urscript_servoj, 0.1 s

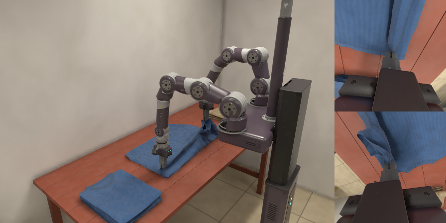R joints 6 16 64 71 0 29 -81, 436 -228 982, -1 0 -100, 96 -26 -1, 2. L joints 9 69 4 101 1 6 -99, 436 245 859, -2 0 -100, -100 0 2, 2. Torso joints 862. Base. Camera -351 1203 1690, 57 -73 -38, -79 -61 -2
servoj([0.1085, 0.2839, 1.1132, 1.2416, 0.0017, 0.5041, -1.4128]) # right
rq_move(248) # right
servoj([0.1526, 1.2089, 0.0718, 1.7628, 0.0103, 0.1030, -1.7340]) # left
rq_move(248) # left
set_torso([0.862])
set_base([0.000, 0.000, 0.0000])

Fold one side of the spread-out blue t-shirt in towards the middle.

servoj([0.1096, 0.2736, 1.1193, 1.2497, 0.0025, 0.4965, -1.4135]) # right
rq_move(255) # right
servoj([0.1536, 1.2039, 0.0752, 1.7715, 0.0128, 0.0934, -1.7373]) # left
rq_move(255) # left
set_base([0.000, 0.000, -0.0004])
